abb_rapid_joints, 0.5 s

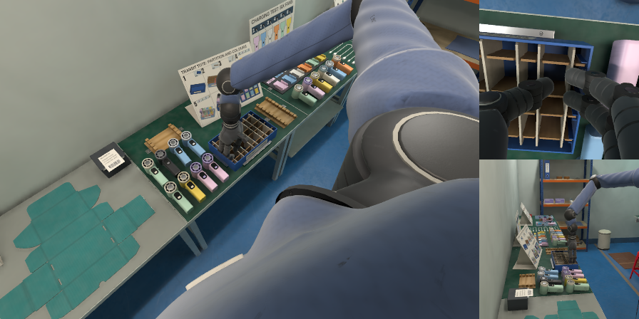R joints 82 60 -117 110 -59 -16 40, 593 -416 884, 0 -1 -100, -12 99 -1, 12, tips 0 -18 177, 15 16 178, -15 16 178. Torso joints 917. Base. Camera 111 -55 1720, 43 -35 -83, -64 -77 0
MoveAbsJ [82.1,60.3,-116.7,110.4,-59.5,-15.6,40.0], vmax, fine, tool0;
g_MoveTo 11.8;
Set_thumb [0.0,-18.0,176.6];
Set_index [15.2,16.2,177.6];
Set_middle [-15.2,16.4,177.8];
Set_torso [917.1];
Set_base [0.0,0.0,0.0];

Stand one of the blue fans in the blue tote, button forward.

MoveAbsJ [87.4,54.1,-117.8,105.6,-62.3,-7.7,17.6], vmax, fine, tool0;
g_MoveTo 55.5;
Set_thumb [0.0,-40.0,176.6];
Set_index [15.2,38.2,177.7];
Set_middle [-15.2,38.4,177.8];
Set_torso [918.6];
